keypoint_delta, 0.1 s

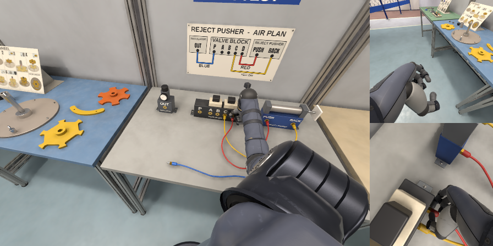R 268 599 633, -52 78 36, 82 57 -7, 2, tips 14 34 106, 18 58 108, 7 45 63, -10 43 55, -22 42 51. L -545 398 -50, 20 80 56, 97 -8 -22, 14, tips 17 -26 107, 17 -68 108, 7 -43 74, -10 -40 66, -21 -39 60. Base. Head -42 45. Camera 636, 0 71 71, 100 0 0

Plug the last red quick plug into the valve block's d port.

R501501511504501500497496501t506518490i504481487m500500500r499500500l500500500 L500500504505500498497500500t500500500m500500500r500500500l500500500 B500500500 E501500
